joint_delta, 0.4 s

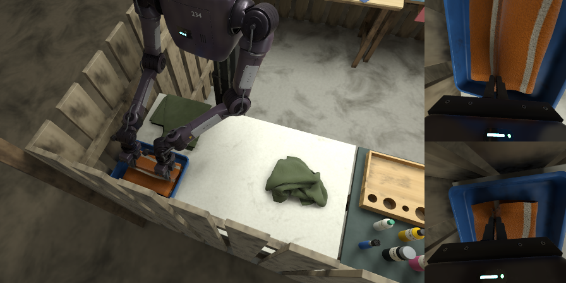R joints 12 3 -13 67 1 -63 95, 560 -186 60, 29 -5 -96, -95 -13 -28, 4. L joints 24 -1 -44 57 -6 -64 -32, 533 0 59, 28 3 -96, -95 -14 -29, 4. Torso joints 936. Base. Camera 737 483 1211, -35 -29 -89, -48 87 -9

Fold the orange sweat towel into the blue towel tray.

R551487501419498504496499 L534469532416478522487499 B500500500
